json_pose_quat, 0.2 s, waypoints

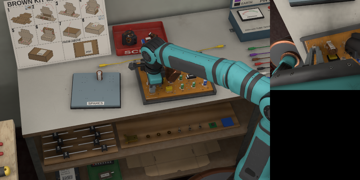R 470 292 850, 0 0 -100, 100 2 0, 9. Camera -687 559 2287, 62 -10 -77, -16 -99 1
{"arm": {"position": [0.470, 0.292, 0.850], "rotation": [0.001, -0.699, -0.715, -0.002], "gripper": 0.009}}

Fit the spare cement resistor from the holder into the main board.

{"arm": {"position": [0.470, 0.293, 0.840], "gripper": 0.000}}
